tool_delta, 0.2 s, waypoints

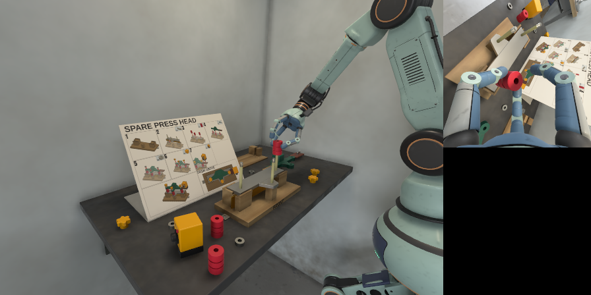R 202 204 760, -62 64 -46, -77 -36 53, 41, tips 0 -27 146, 30 17 147, -21 12 146. Base. Camera 391, 0 29 96, 100 -1 0

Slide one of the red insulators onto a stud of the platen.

R479489520500500500485t500503499i500500500m503497499 B500500500
